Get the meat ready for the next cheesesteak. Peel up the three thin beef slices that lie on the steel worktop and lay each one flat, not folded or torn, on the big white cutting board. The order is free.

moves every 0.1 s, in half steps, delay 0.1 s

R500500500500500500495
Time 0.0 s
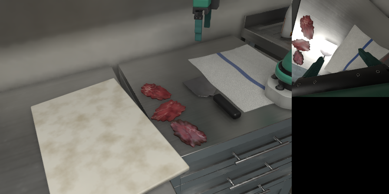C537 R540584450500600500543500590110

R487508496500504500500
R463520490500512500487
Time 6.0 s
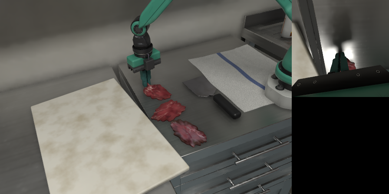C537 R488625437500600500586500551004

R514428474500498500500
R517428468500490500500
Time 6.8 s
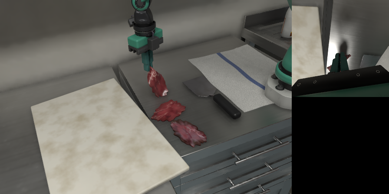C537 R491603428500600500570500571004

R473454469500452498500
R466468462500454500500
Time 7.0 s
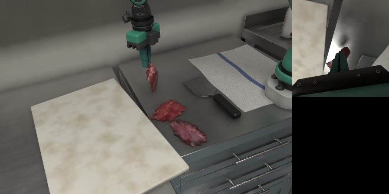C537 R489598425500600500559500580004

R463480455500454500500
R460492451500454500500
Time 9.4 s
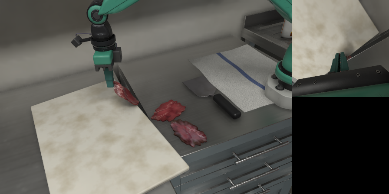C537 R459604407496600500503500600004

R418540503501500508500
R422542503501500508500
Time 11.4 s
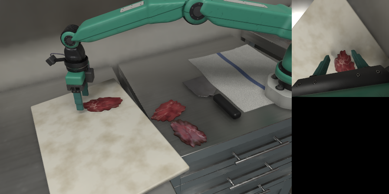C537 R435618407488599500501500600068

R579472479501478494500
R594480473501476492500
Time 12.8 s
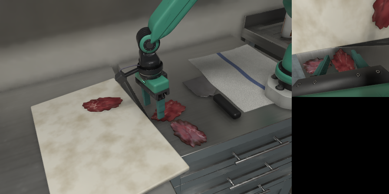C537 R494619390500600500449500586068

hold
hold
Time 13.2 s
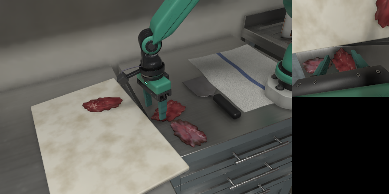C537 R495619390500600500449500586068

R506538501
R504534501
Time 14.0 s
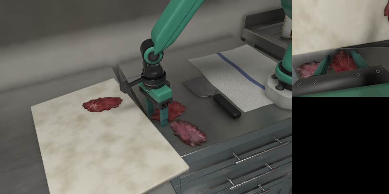C537 R495626390500600500449500586068

R500502500500498500460
R500502500500498500460
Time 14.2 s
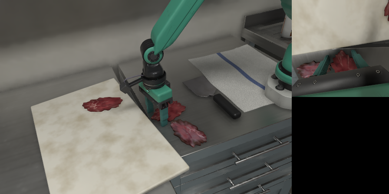C537 R495626390500600500448500586068

R500502500500500500460
R500502500500500500490
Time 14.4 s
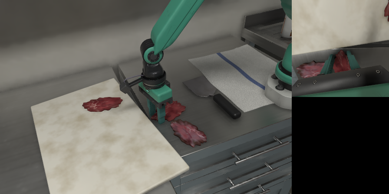C537 R495626390500600500448500585031

R500502500500500500490
R500502500500500500490
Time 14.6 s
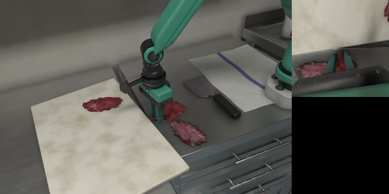C537 R495626390500600500448500585028

R500502500500500500490
R500502500500500500493
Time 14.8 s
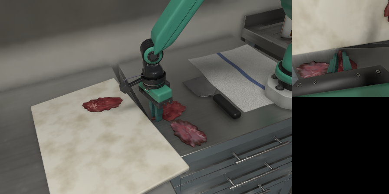C537 R495626390500600500448500585014

hold
hold
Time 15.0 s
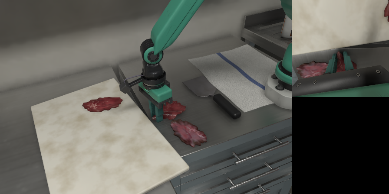C537 R495626390500600500448500585021

hold
R500502500500500500497
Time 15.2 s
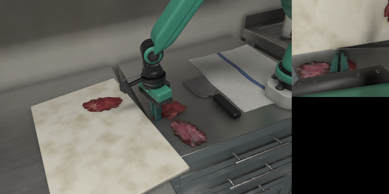C537 R495626390500600500448500585005

hold
R500502500500500500506
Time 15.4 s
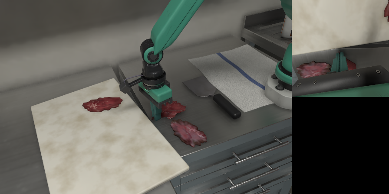C537 R495626390500600500448500585001

hold
hold
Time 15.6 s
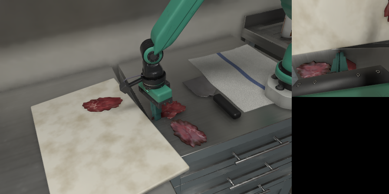C537 R495626390500600500448500585002

hold
hold
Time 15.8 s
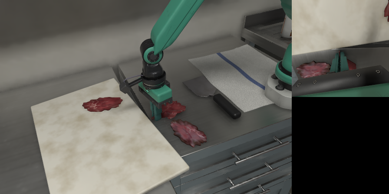C537 R495626390500600500448500585004

R506480503
R509458506
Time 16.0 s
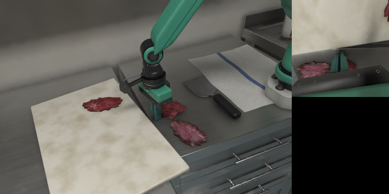C537 R495626390500600500448500585004

R516436511
R524428514500502500500
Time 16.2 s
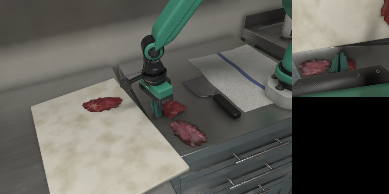C537 R496623391500600500448500585004

R532422517500510500500
R532418517500520500500
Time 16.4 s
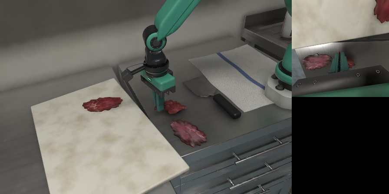C537 R498617392500600500449500586004

R517414507500532500500
R497414493500540500500
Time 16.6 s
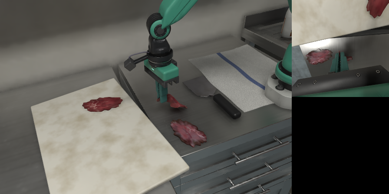C537 R501610394499600500454500589004

R470428471500546498500
R451446455500546498500
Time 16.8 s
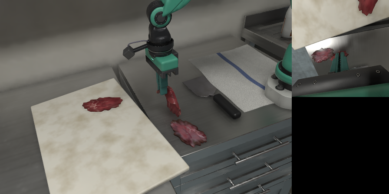C537 R501602393499600500465500594004

R437474443500546498500
R431494438500544500500
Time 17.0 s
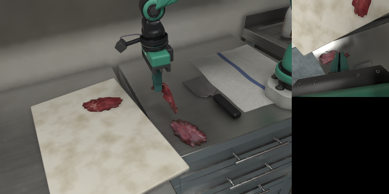C537 R496598389500600500478500598004

R435512440500540500500
R444518448500532502500
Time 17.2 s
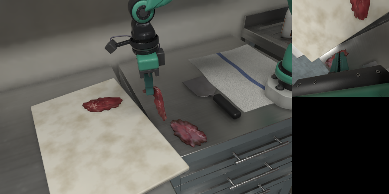C537 R490598384500600500491500600004

R463516465500520500500
R481508483500510502500
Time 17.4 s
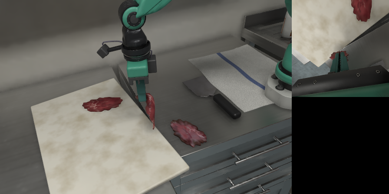C537 R486599379500600500500500600004

hold
hold
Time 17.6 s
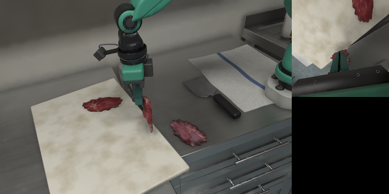C537 R484600378500600500503500600004

hold
hold
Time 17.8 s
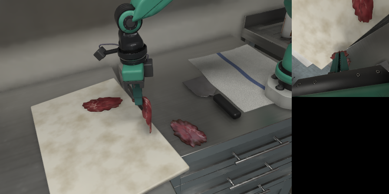C537 R484600378500600500503500600004

hold
hold
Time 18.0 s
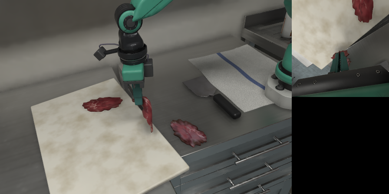C537 R484600378500600500503500600004

hold
R475512502
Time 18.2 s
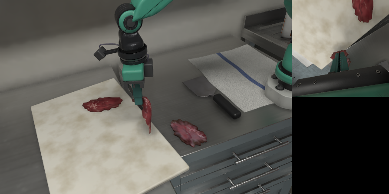C537 R484600378500600500503500600004

R451524502
R427536502
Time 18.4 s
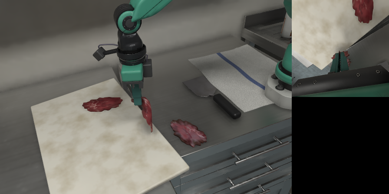C537 R483601378500600500503500600004

R418538503
R416540502
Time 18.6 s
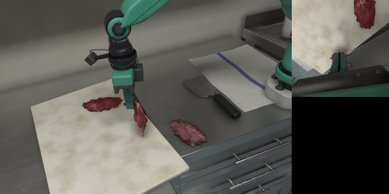C537 R476604378500600500503500600004

R416540502
R420544503
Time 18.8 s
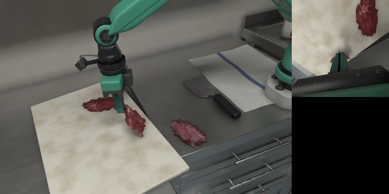C537 R469607378500600500503500600004

R424546504
R433550503
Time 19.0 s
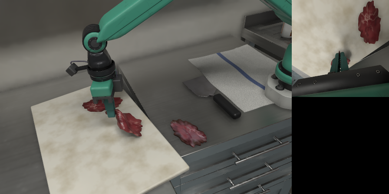C537 R462611379500600500503500600004

R439550502
R447548501
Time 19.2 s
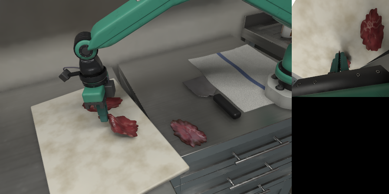C537 R458614379500600500503500600004

R457540503500500500540
R471528501500500500540
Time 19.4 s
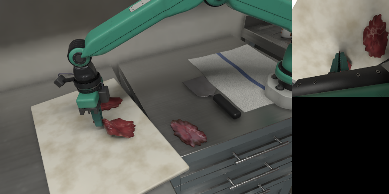C537 R452619379500600500503500600004

R486514502500500500540
R496504499500500502540
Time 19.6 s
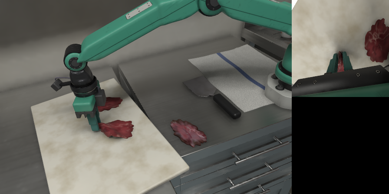C537 R450621379500600500503500600027

R500500500500500502524
hold
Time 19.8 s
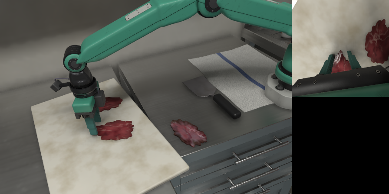C537 R450622379500600500503500600044

hold
hold
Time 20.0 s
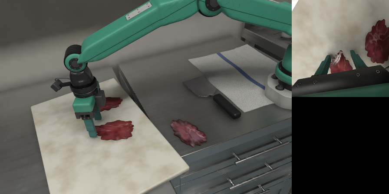C537 R450621379500600500503500600062

hold
hold
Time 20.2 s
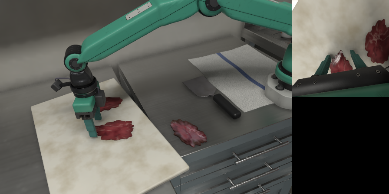C537 R450621379500600500503500600062

R512474500500506500500
R528452501500514500500
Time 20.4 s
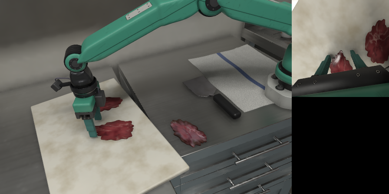C537 R450621379500600500503500600062

R554442503500524500500
R578454505500534498500
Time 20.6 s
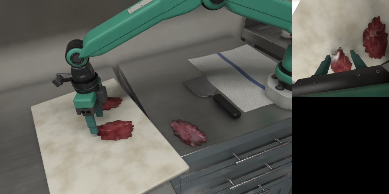C537 R452617379499600500508500600062

R598468508500540498500
R610480508500546498500
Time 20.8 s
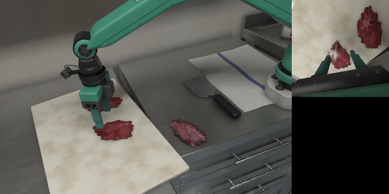C537 R459613380500600500518500598062

R618488510500546500500
R620494508500548500500
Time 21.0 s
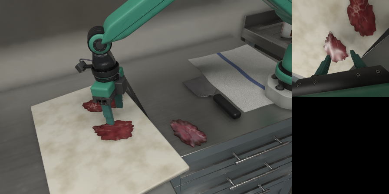C537 R468611381500600500530500595062

R622500508500548500500
R622506508500548498500
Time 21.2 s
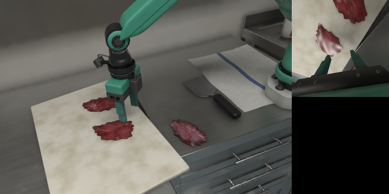C537 R478611381499600500543501590062

R620516510500548498500
R616528509500548498500
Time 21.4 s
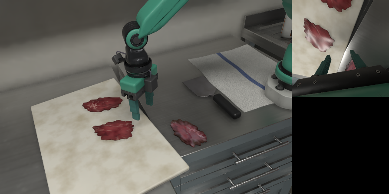C537 R486611382499600500553501585062

R604538507500542498500
R590544507500534498500
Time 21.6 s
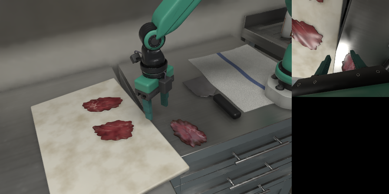C537 R498614383499600500567500574062

R562536504500522500500
R536522504
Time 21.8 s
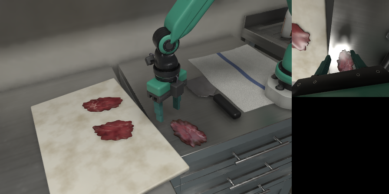C537 R506618383500600500574500568062

hold
hold
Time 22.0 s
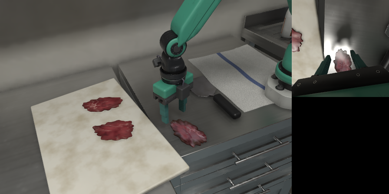C537 R509619384499600500576501565062

hold
R501516496
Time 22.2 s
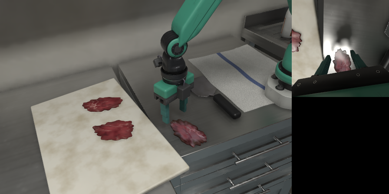C537 R509619384499600500576501565062

R501530494
R501538494
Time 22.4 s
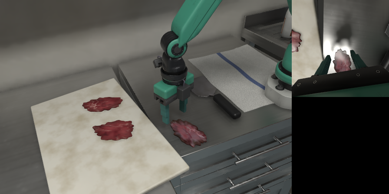C537 R509621383500600500576500565062

R500534498
R500524500
